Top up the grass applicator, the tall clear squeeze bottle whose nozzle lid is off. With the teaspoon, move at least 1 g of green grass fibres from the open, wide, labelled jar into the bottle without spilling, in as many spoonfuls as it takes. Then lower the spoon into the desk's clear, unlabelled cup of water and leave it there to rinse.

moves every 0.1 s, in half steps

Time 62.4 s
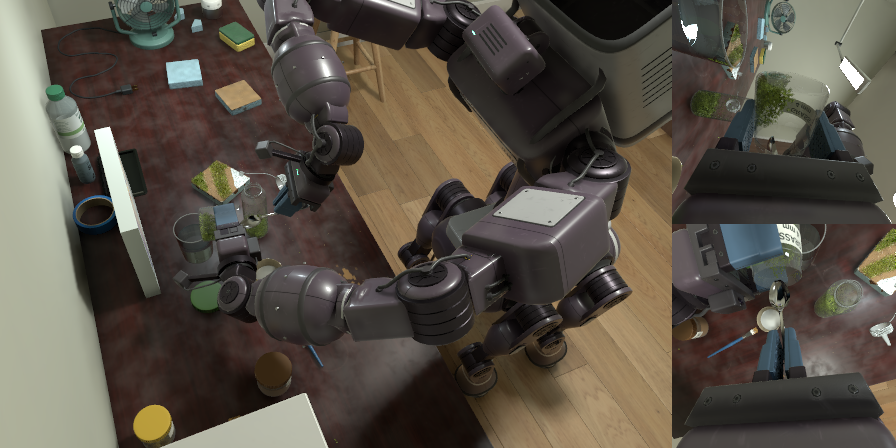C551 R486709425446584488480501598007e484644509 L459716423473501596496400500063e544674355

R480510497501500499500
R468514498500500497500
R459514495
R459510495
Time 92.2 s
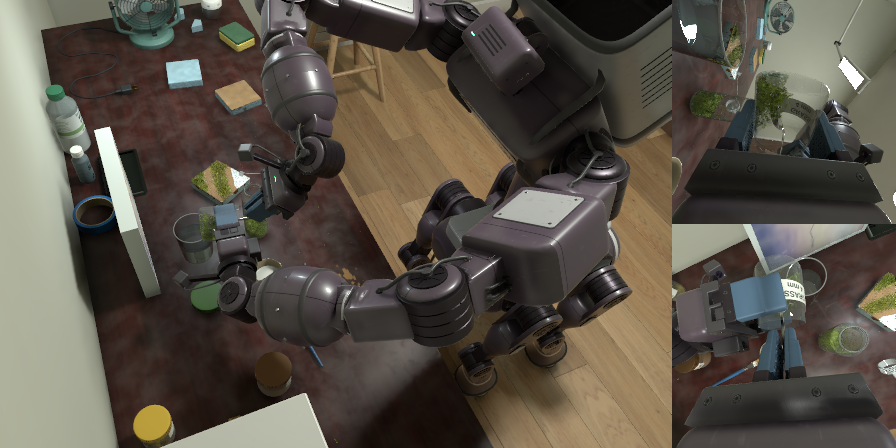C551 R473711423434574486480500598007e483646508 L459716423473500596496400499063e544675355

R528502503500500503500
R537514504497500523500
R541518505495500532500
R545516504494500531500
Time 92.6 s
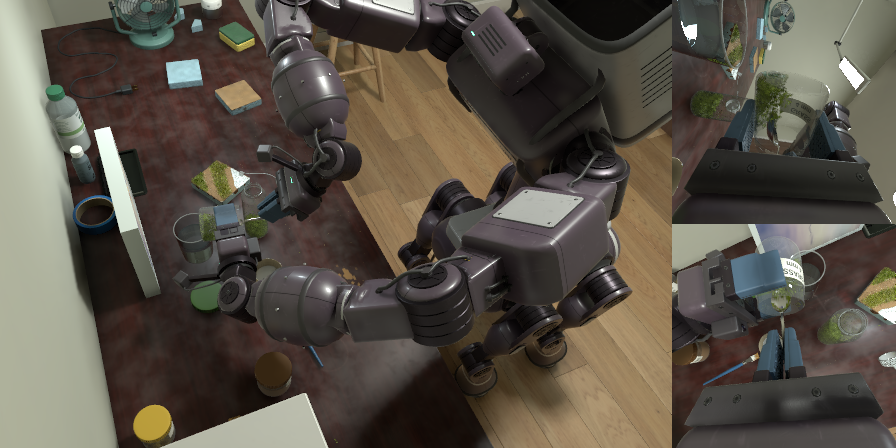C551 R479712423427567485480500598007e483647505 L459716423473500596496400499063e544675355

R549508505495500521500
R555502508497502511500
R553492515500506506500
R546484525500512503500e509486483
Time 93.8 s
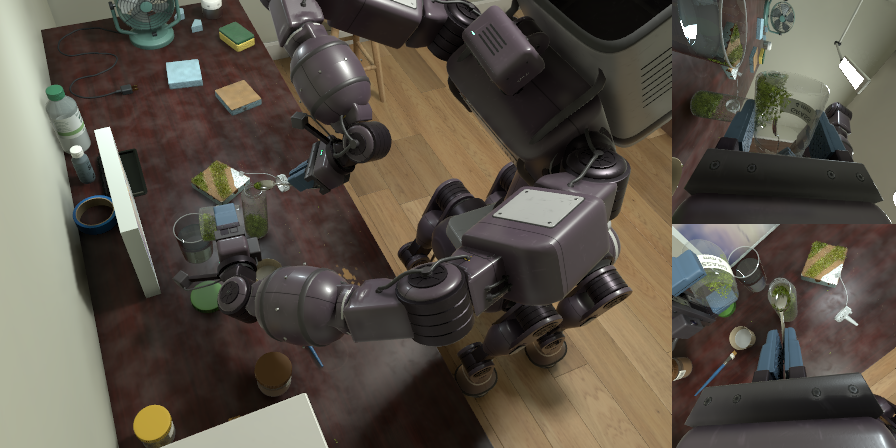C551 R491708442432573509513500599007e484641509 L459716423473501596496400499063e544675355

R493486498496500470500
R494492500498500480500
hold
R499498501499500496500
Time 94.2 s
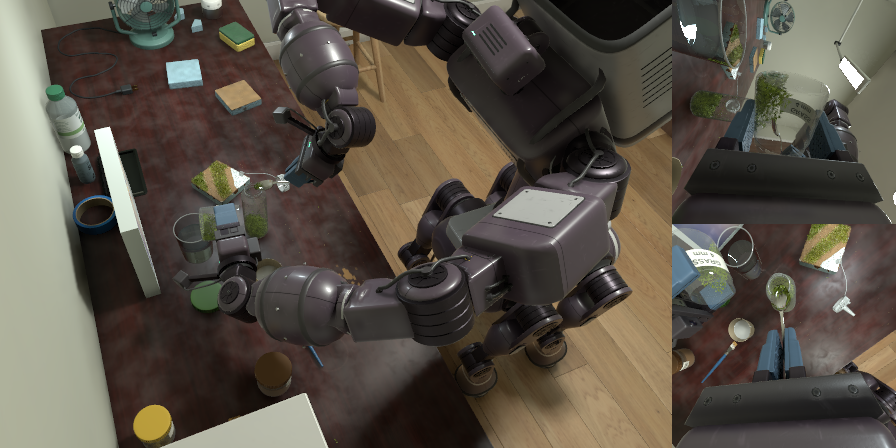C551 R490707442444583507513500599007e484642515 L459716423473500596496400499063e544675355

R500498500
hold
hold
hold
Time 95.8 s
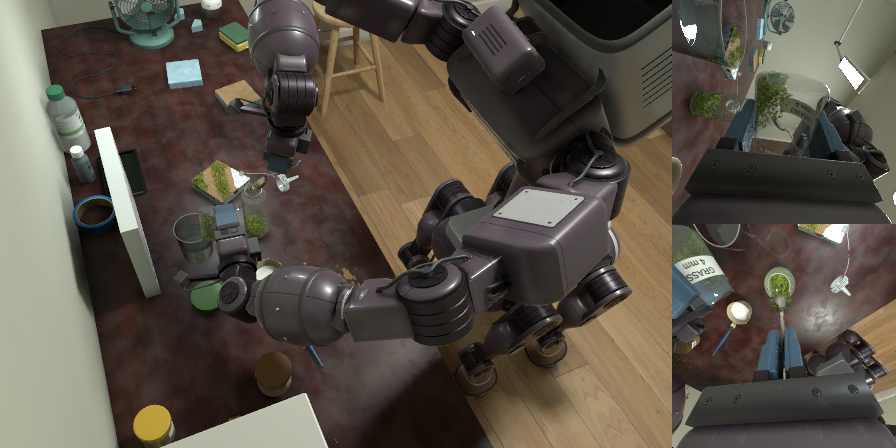C551 R483700443483598502513500599007e483645529 L459716423473500596496400499063e544675355

R476492504495498463500
R476494504495500466500
R477494505494500467500
R479494504495500469500
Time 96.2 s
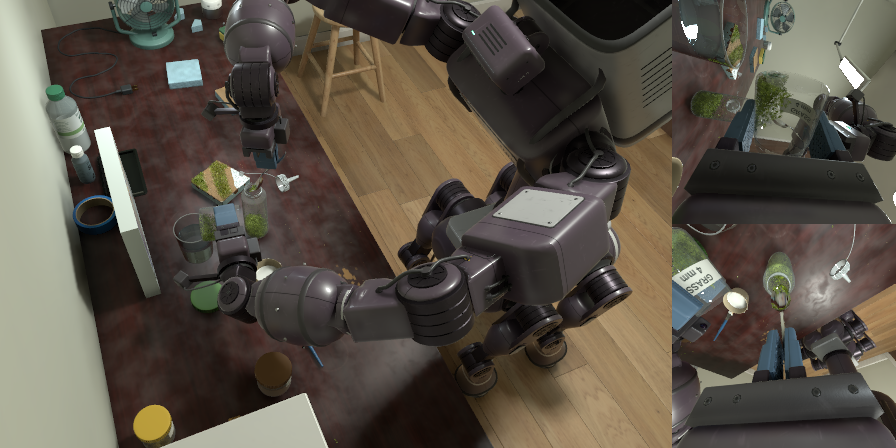C551 R478699444508600499513500599007e482649532 L459716423473500596496400499063e544675355

R480496502496500470500
R480498502496500473500e496514496
R487496501498500483500
R500496500500500500500
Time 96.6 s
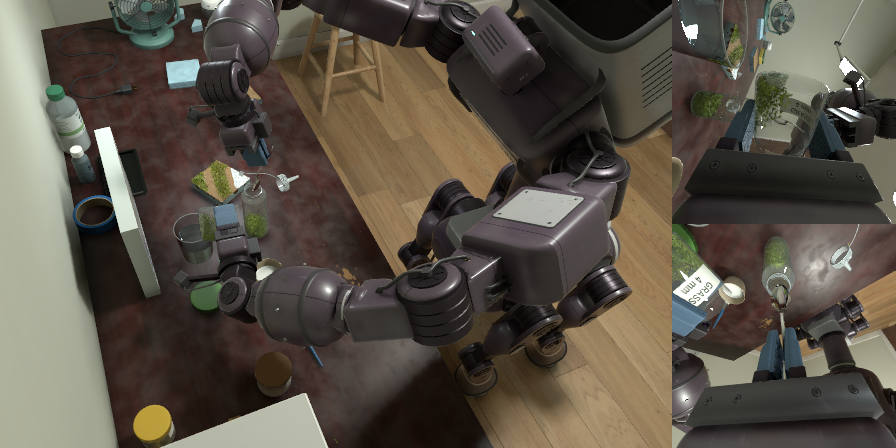C551 R474698445528596496513500599007e481652531 L459716423473500596496400499063e544675355

R514498498502500517500
R524500496505500531500
R527500496505500537500
R527498496506500538500
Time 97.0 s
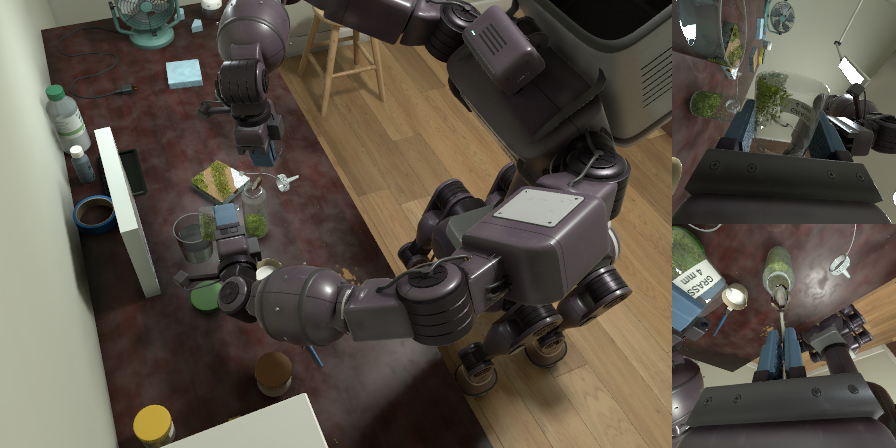C551 R477698444514599498513500599007e482649532 L459716423473500596496400499063e544675355

R524496496506500538500e509466492
R523496495506498538500
R523498486503494538500
R525504477502490537500
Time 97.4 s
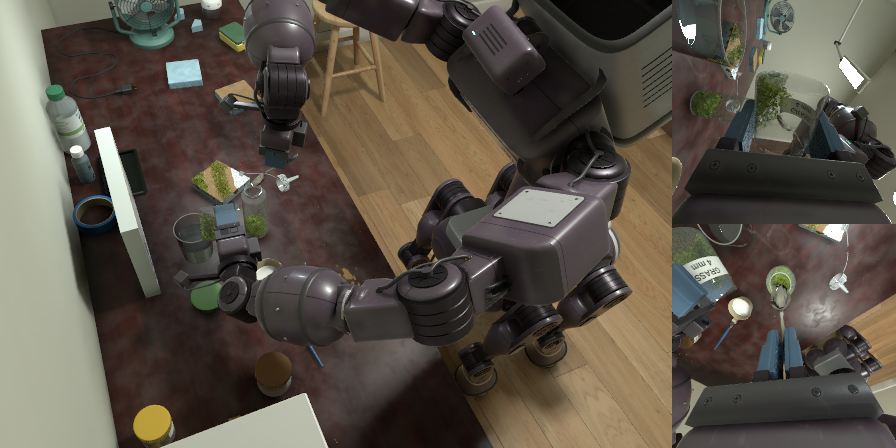C551 R483697443484599501511500599007e483643529 L459716423473500596496400499063e544675355

R526510467501484535500
R528516460501480533500
R526520458499478531500
R524526458498478532500e506492445
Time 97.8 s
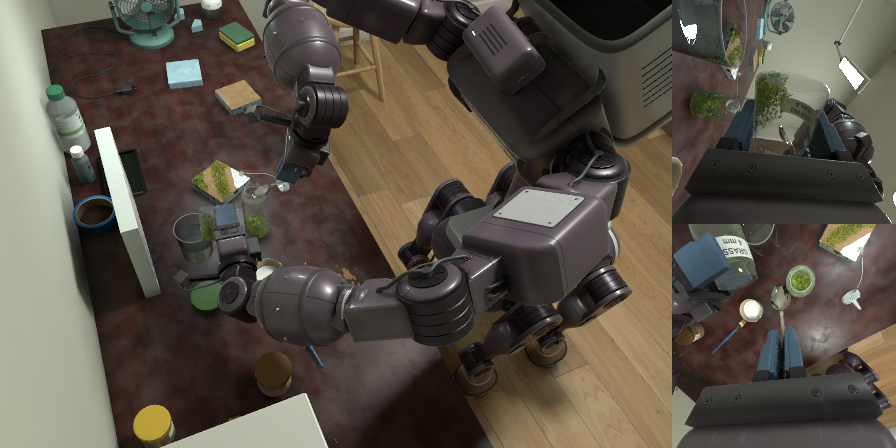C551 R487699436464593499500502600007e483641519 L459716423473500596496400499063e544675355

R521530458498480532500e506496442
R521534458499480534500
R509534463499482528500
R489530471499484523500
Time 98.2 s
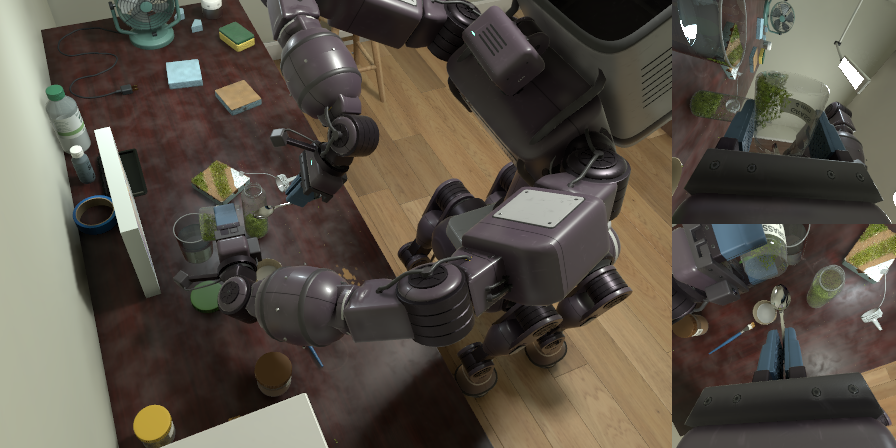C551 R492707427443582490484501599007e484642508 L459716423473500596496400499063e544675355

R474520481498490513500
R472512488500496506500
R479504495
hold
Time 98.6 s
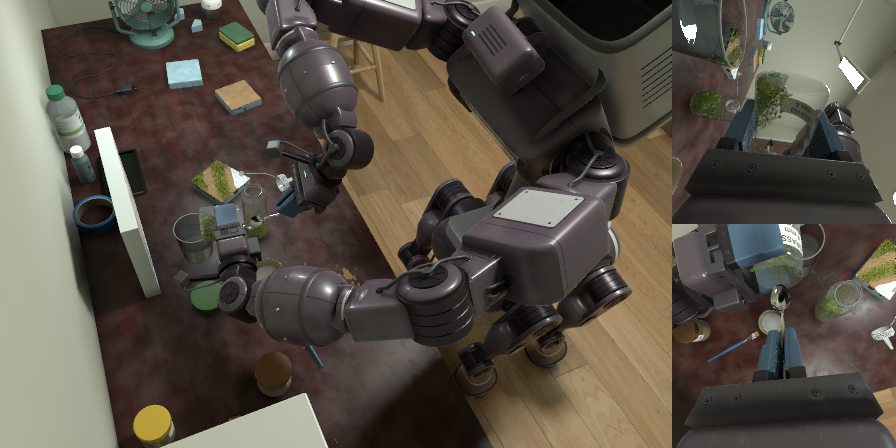C551 R487709424439578488480500598007e484644506 L459716423473500596496400499063e544675355

hold
hold
R496502501494500500500
R490504501487500498500
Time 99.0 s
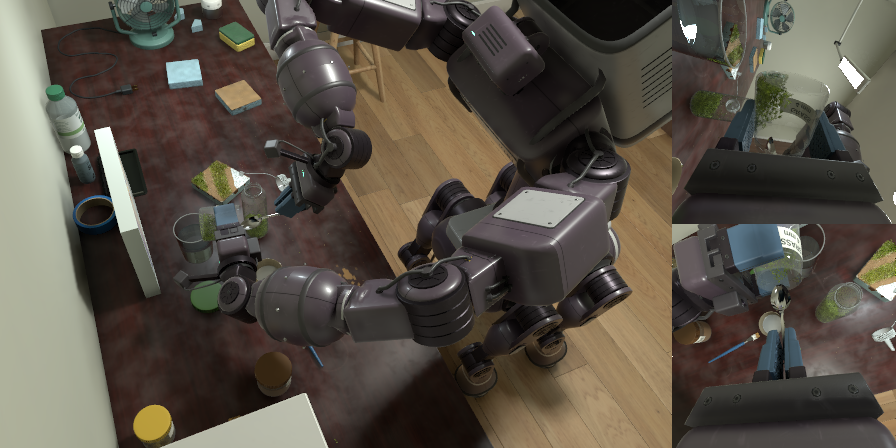C551 R486710425439578486480502598007e484644507 L459716423473500596496400499063e544675355

R482508501477500497500
R475510499470502495500
R470512501465502495500
R467512501463502493500
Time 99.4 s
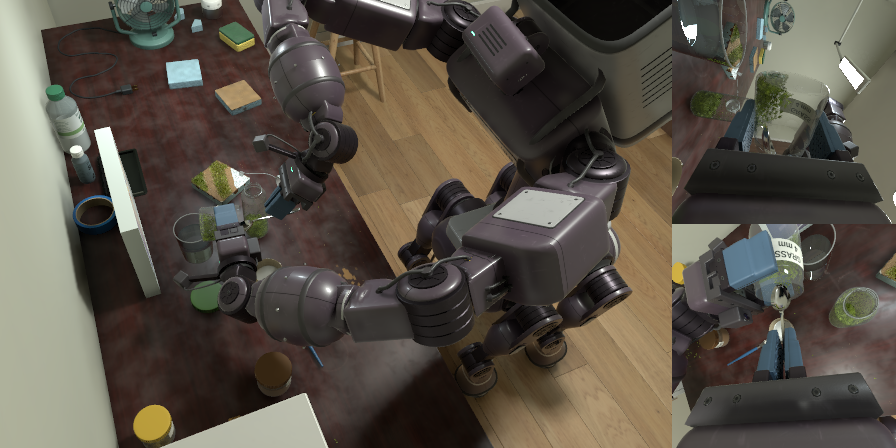C551 R481712424442576470481523595007e481649515 L459716423473501596496400499063e544675355

R466510499463500493500
R465508498466500496500
R468506498476500498500e496520534
R472504497486500500500e498510518
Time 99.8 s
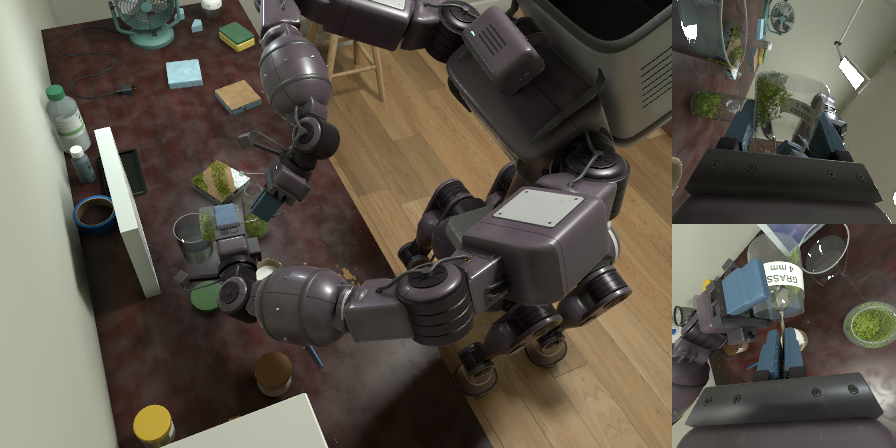C551 R475713424444570456482541589007e480655525 L459716423473501596496400500063e544675355

R473502495e500502508
R475502497500502503500
R483504497504506513500
R497506497509508521500
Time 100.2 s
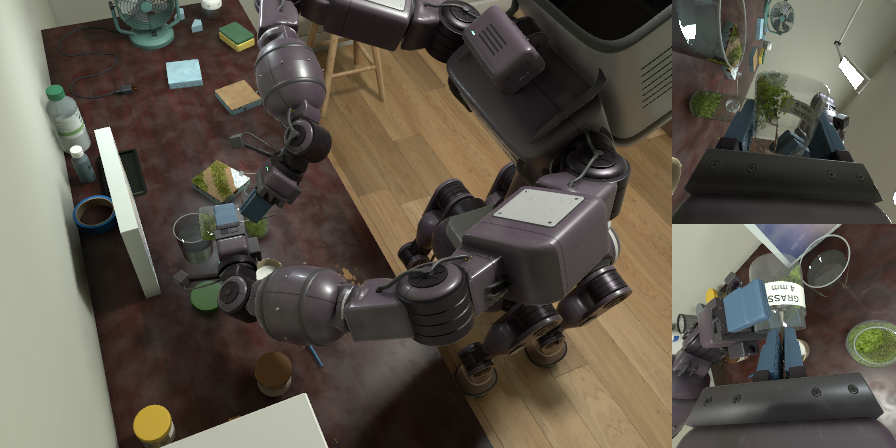C551 R471714423440567457482541589007e480656525 L459716423473500596496400499063e544675355

R509504497519508523500
R511498497526506519500
R513496499532502513500
R514496500534500506500
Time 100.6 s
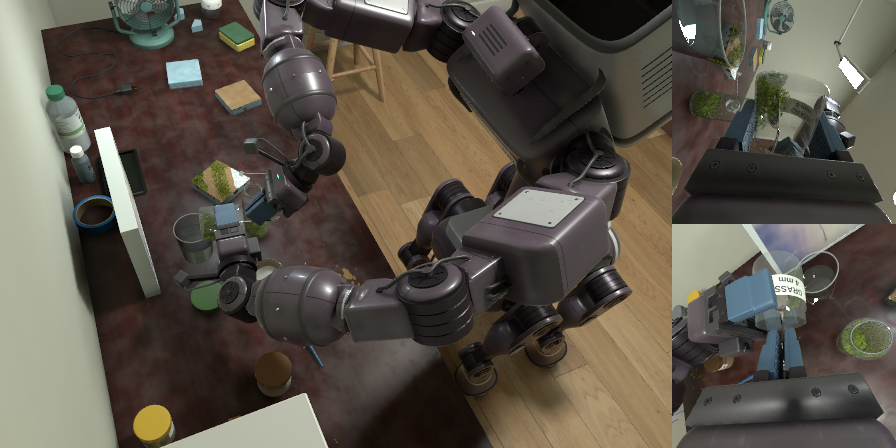C551 R473714423430566471481522596007e480654515 L459716423473500596496400499063e544675355

R513496502535498499500
R514494500537498495500
R514492500536498491500e514470462
R513494499534500489500
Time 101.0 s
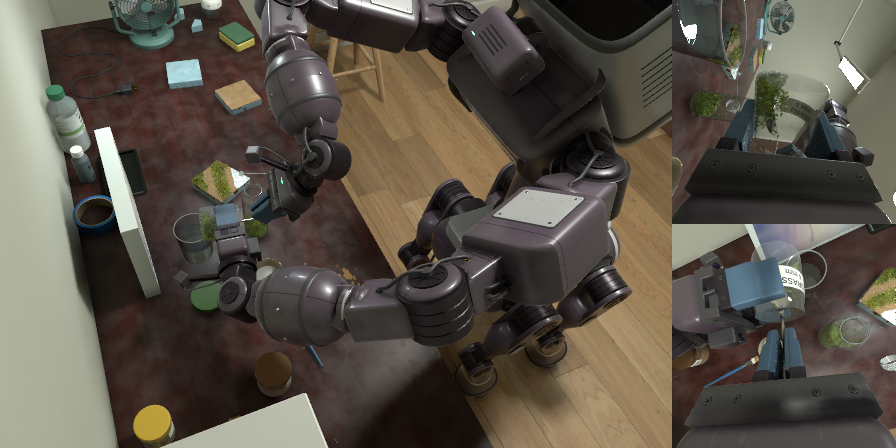C551 R475713423433573488480498598007e482649508 L459716423473500596496400499063e544675355

R509496497536500488500
R500498497534500489500
R490498496526500492500
R480500497514500495500
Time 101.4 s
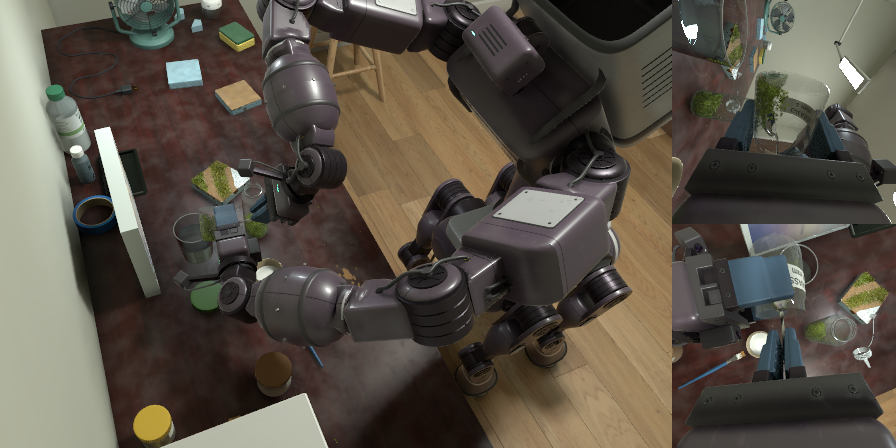C551 R474712422438578504480479596007e484646501 L459716423473500596496400499063e544675355

R476502498506500500500
R476504498500500506500
R486506500493496515500
R497506503487494527500
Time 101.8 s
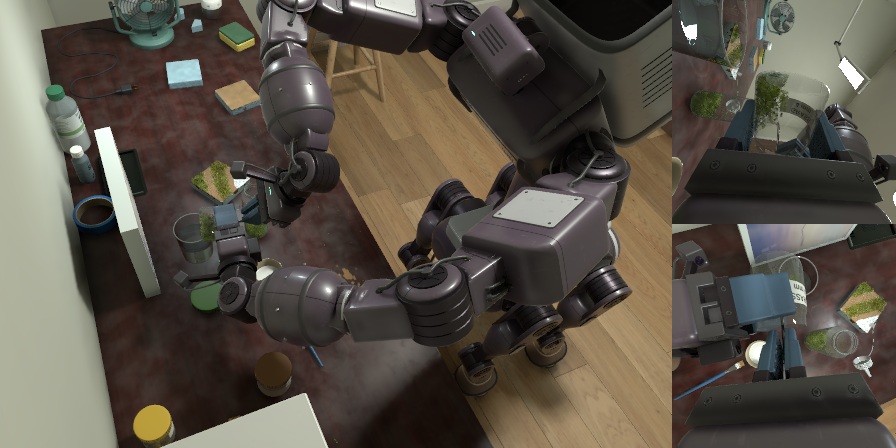C551 R471713422434576503480479596007e484647500 L459716423473500596496400499063e544675355

R504508504484494532500
R504506502482496531500
R504504502478498526500e499502501
R504498502477498516500
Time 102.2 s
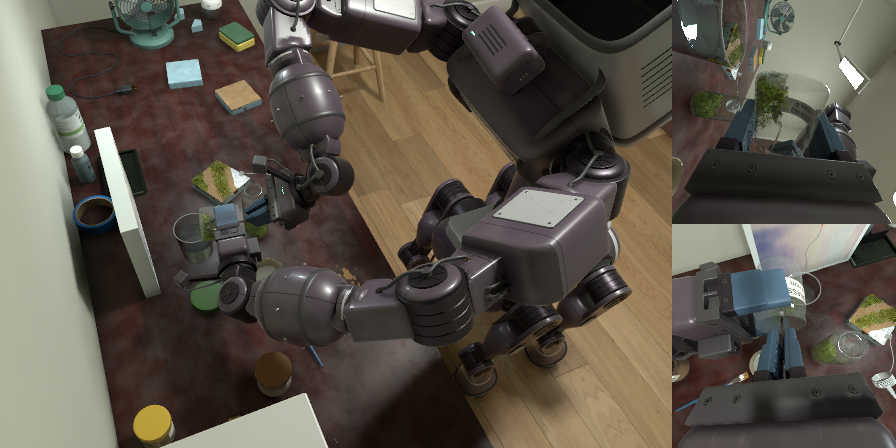C551 R472714423420559490480489597007e484648501 L459716423473500596496400499063e544675355

R506490500483500497500
R506482500492500477500
R508480500497500467500
R513482502496500470500
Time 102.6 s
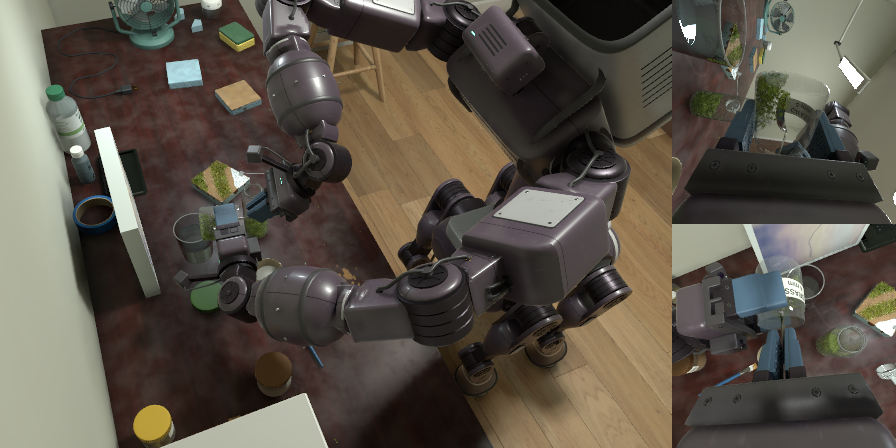C551 R473711423429569486479498598007e483647506 L459716423473500596496400499063e544675355

R524496502495502491500
R535508505494502514500
R545518504494500528500
R547514505494500531500
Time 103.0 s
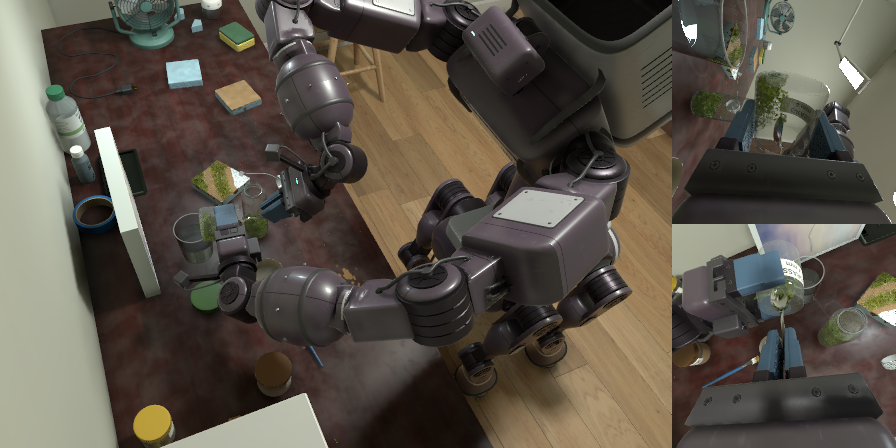C551 R480712424423562484480500598007e483647504 L459716423473500596496400499063e544675355

R551510507497500523500
R555502508498500513500e509496466
R553494513498504507500
R549486522498510504500
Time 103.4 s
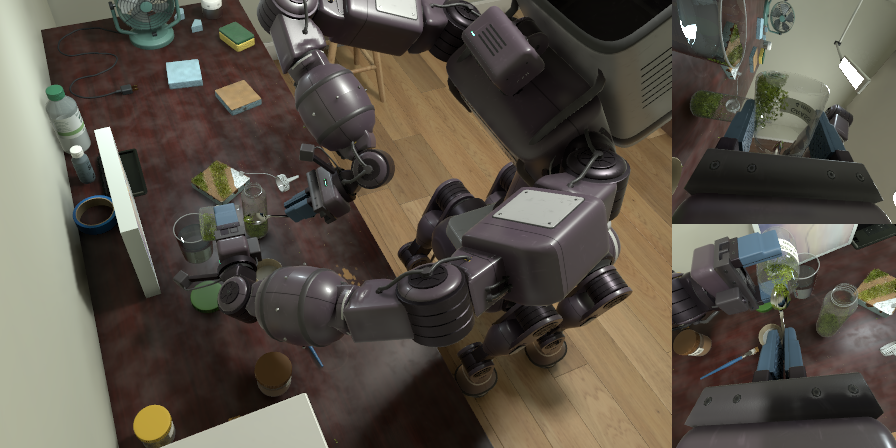C551 R491712426418554484481501598007e485647498 L459716423473500596496400499063e544675355

R529474539500522500500
R510470557502530496500e507468513
R496482565502536493500e510460516
R493500562500536492500e510468513
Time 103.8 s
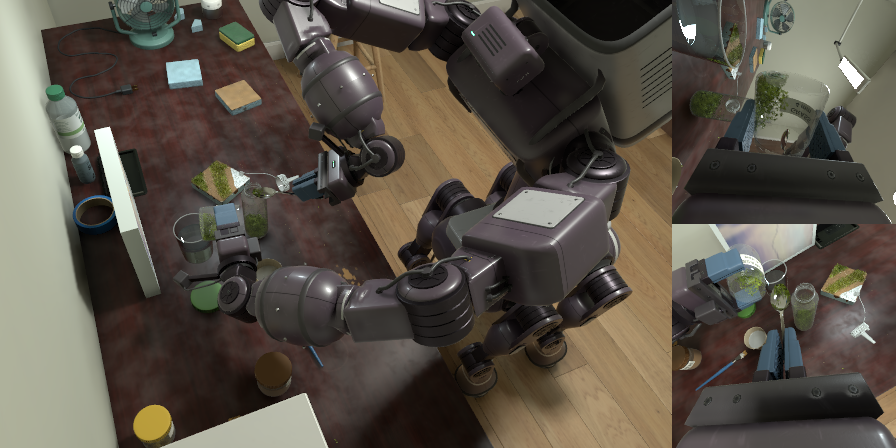C551 R493708437418557501502500600007e486642499 L459716423473500596496400499063e544675355

R492506546499528482500e499484528
R491498528498518472500e492494546
R490490515495508463500e490496559
R490486504495502463500
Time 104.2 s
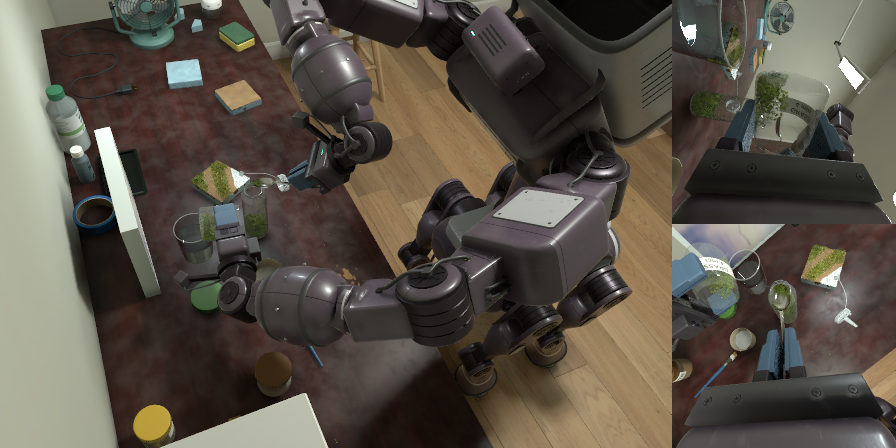C551 R491708443431572509513500599007e485640507 L459716423473500596496400499063e544675355

R493486501496500470500
R494492500498500480500
R497496500499500490500
hold
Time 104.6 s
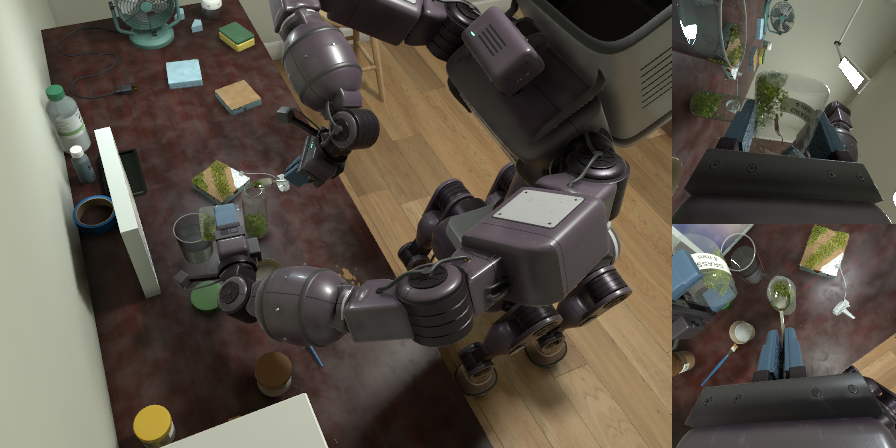C551 R490706442440580508513500599007e484640514 L459716423473500596496400499063e544675355

hold
R500500500
hold
hold
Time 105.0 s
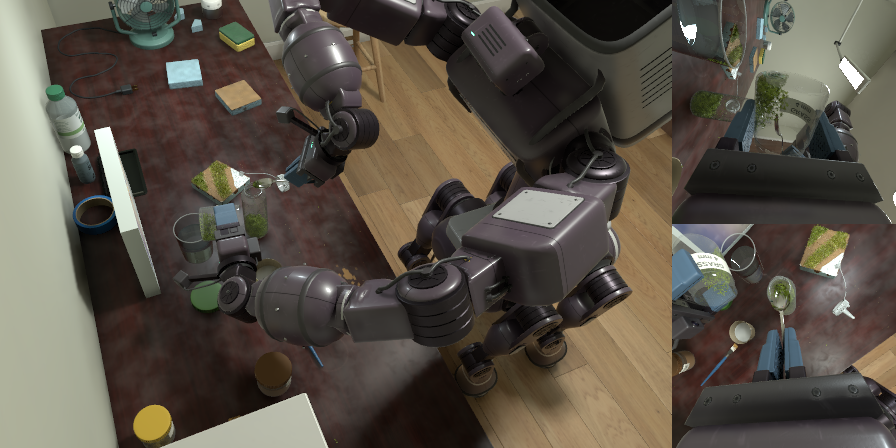C551 R490706442440580508513500599007e484640514 L459716423473500596496400499063e544675355

R497496500499500493500
R493492501498500486500
R486488502495500474500
R482486504495500466500
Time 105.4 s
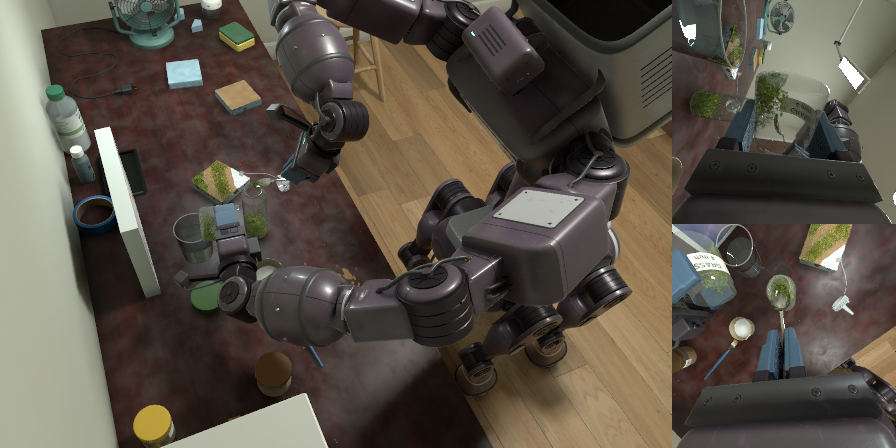C551 R488705443451587506513500599007e484640518 L459716423473500596496400499063e544675355

R479482504494500462500
R479482504494498459500
R479482504494498459500
R477484502494500462500e499508531
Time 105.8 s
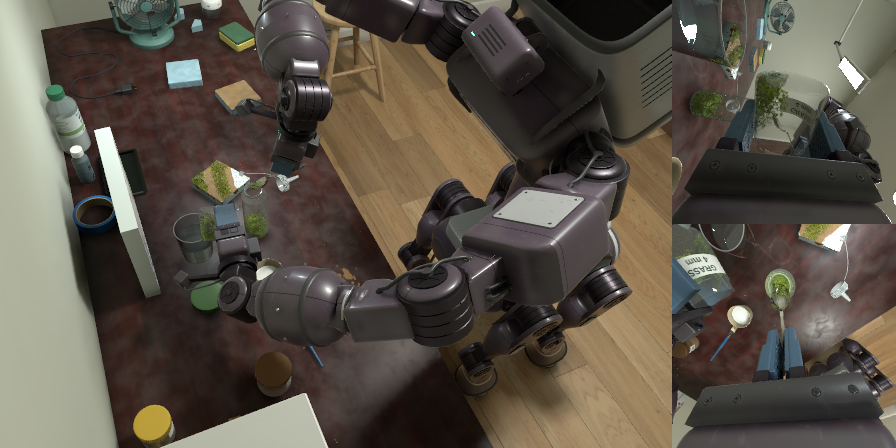C551 R484701443477597503512500599007e483643527 L459716423473500596496400499063e544675355

R476488504494500462500
R476488504494500462500
R476492504495500463500
R474494502495500466500
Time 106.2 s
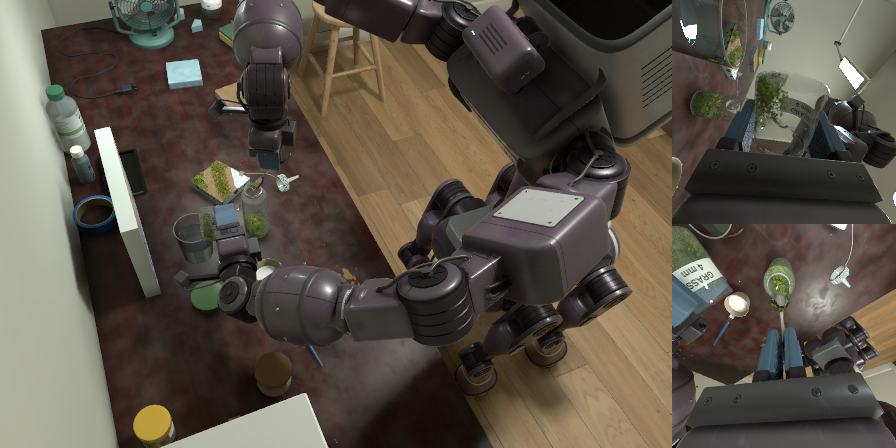C551 R479699444503600499513500599007e482646531 L459716423473501596496400499063e544675355

R477494502495500466500
R479494504497500467500
R479496504496500470500
R480498502496500473500
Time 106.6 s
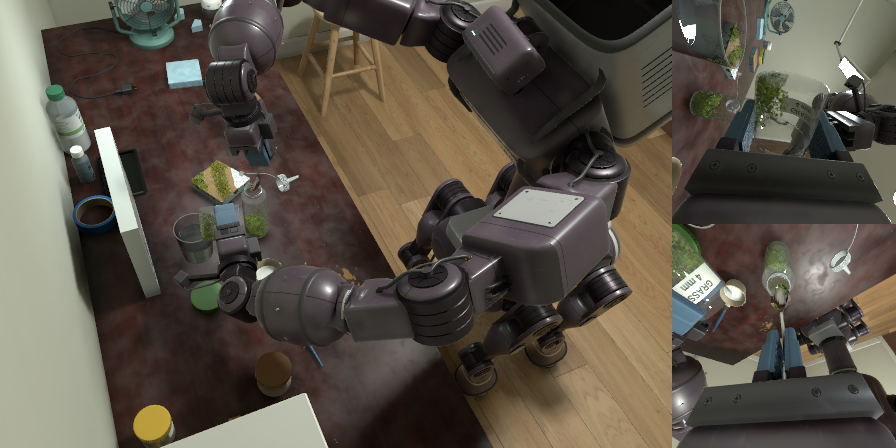C551 R475698444524597497513500599007e481651531 L459716423473500596496400499063e544675355

R486498502496500479500e497510497
R490498501498500486500
hold
hold
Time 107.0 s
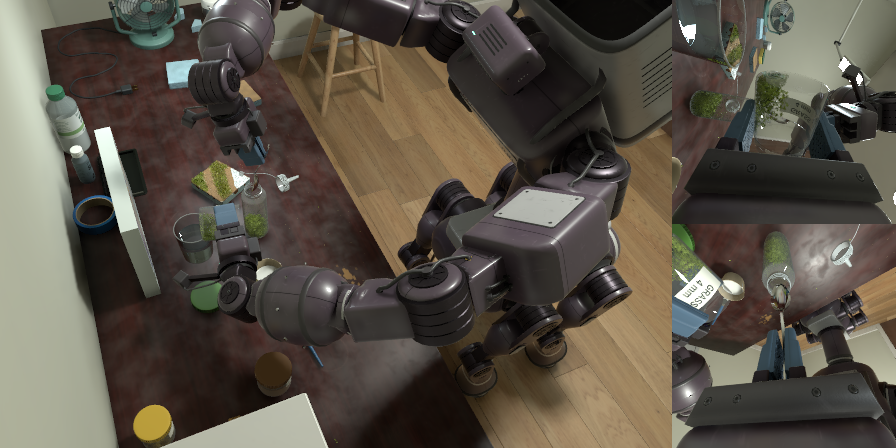C551 R473698445533594495513500599007e481652531 L459716423473500596496400499063e544675355

hold
hold
hold
hold
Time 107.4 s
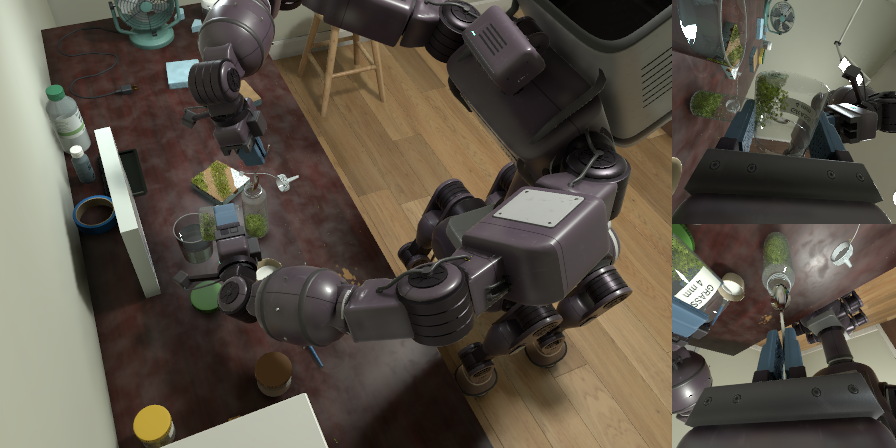C551 R473698445533594495513500599007e481652531 L459716423473500596496400499063e544675355

L507492502500498494500
L517484503502496487500
L530470508503494477500
L542464512505494468500
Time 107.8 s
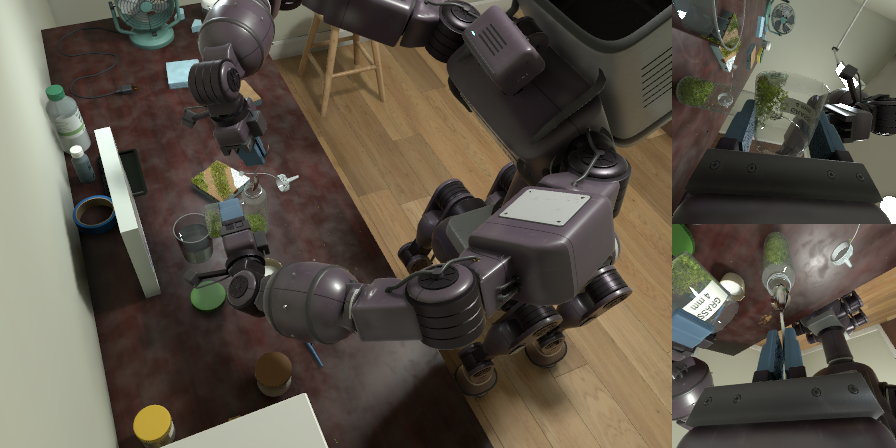C551 R473698445533594496513500599007e481652531 L463712424470502595485401498063e546671352

L546460514507492463500
L551464513508492462500
L551468513508492462500
L548470512508492462500
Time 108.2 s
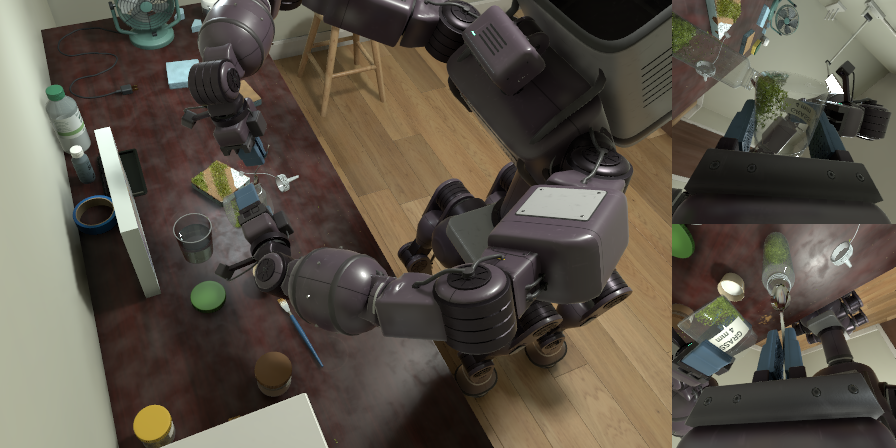C551 R473698445533594496513500599007e481652531 L473705427465506594460409491063e553662346

L548476512509492463500
L549484514511492462500
R504498499501500504500 L549494514511492462500
R510498499503500511500 L548500512511492462500
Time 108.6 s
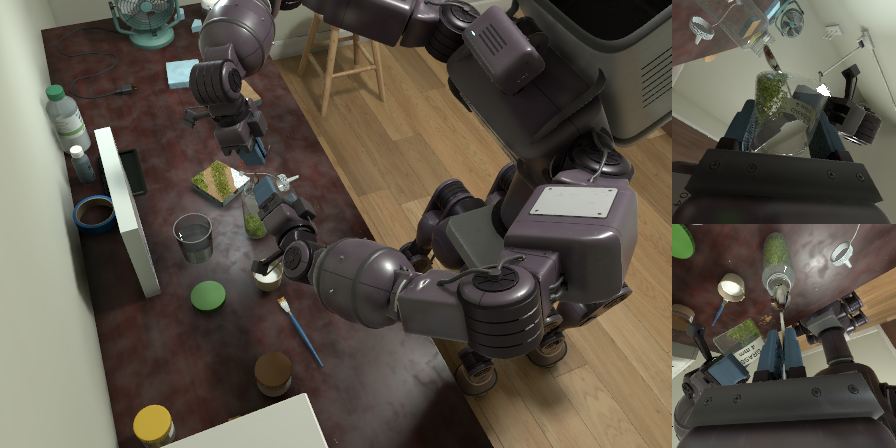C551 R473698445531595496513500599007e481652531 L482703430462509592438423482063e560656342

R517496498502500523500 L548506512511492465500
R523494498504502530500 L551514513512492464500e520496486
R523490495506504533500 L549524514512492464500
R521486493506510533500 L549532514514492465500
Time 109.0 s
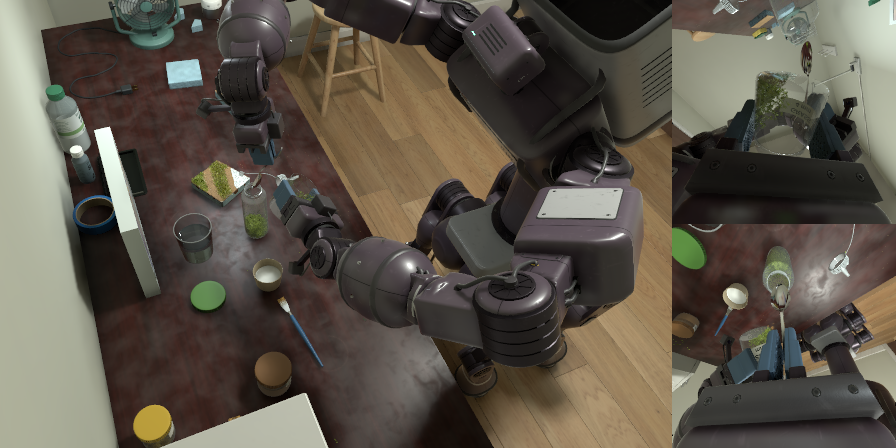C551 R478696444511599498515500599007e482648532 L492706432459512590423443472063e564655339

R513480490506518530500 L548542512514492465500
R500478486505524523500 L549548511515492464500
R469484474503528511500e504480469 L549552514515492464500
R437494463500530500500e500494456 L549560514516492465500
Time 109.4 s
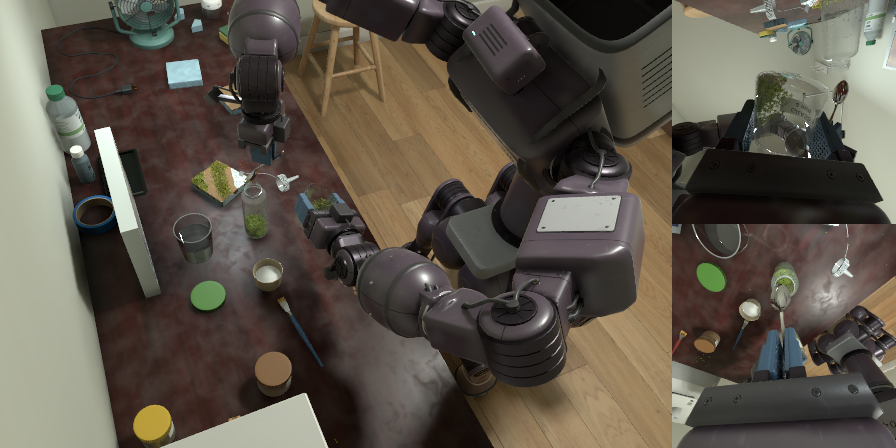C551 R475693440498600500531500595007e483643528 L502715435457513589413467462063e567663335

R419506456497530494500 L548566512515492466500
R418516457496528493500 L546568511516492465500e506552494
R425526461494526494500 L545570512515492466500e503552497
R429536466496522493500 L542570512513494471500e500552500
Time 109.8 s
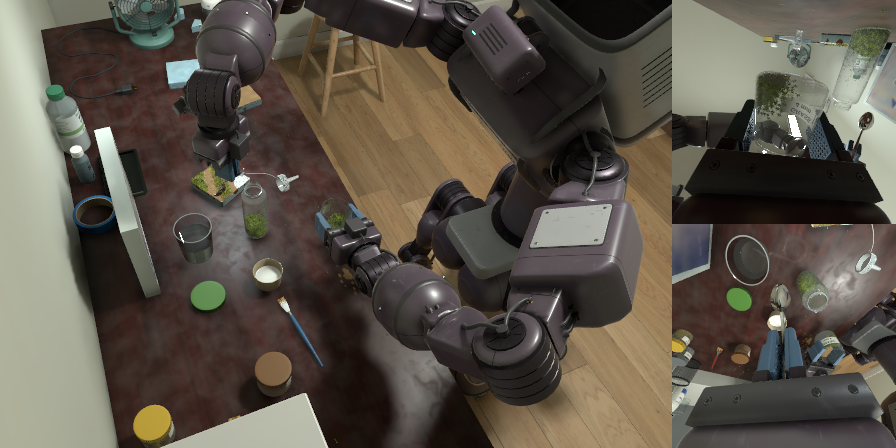C551 R459696432503600498549500587007e482646518 L511729437454514588411493455063e568673334

R434544469496520493500 L528560509509496480500e497544503
R438544470496520493500 L511544503e496530504
R451532478496516496500 L500532500e494520506
R466522485497512497500 L501530501500500500500e491518505
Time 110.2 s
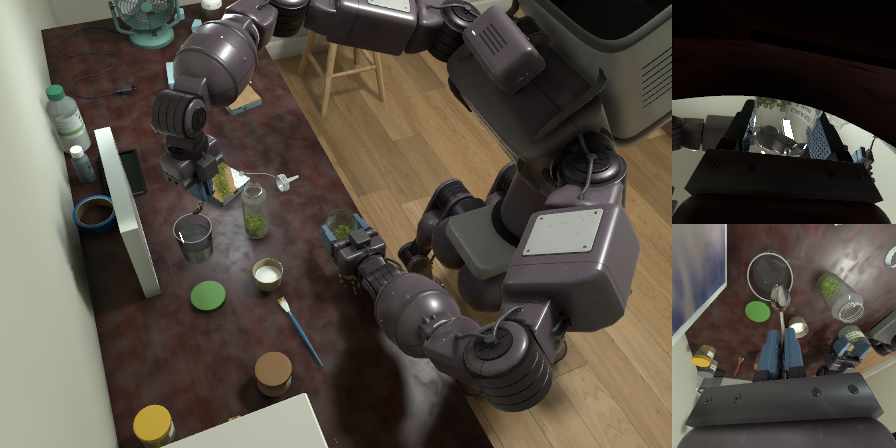C551 R448703426507600495559500581007e481653508 L514738438454514588411500454063e568681334

R482514492 L500526500
L500518500
L500508500
hold
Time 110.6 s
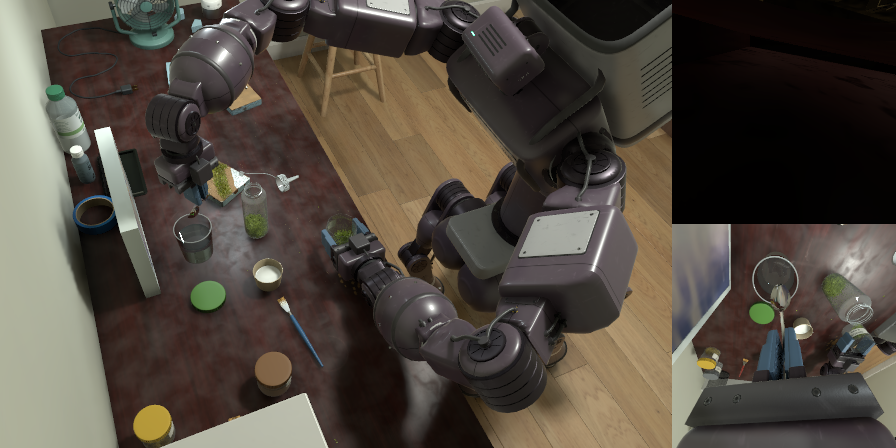C551 R447704426507600495561500580007e481655507 L514741438454514588411500454063e566683335

hold
hold
hold
hold
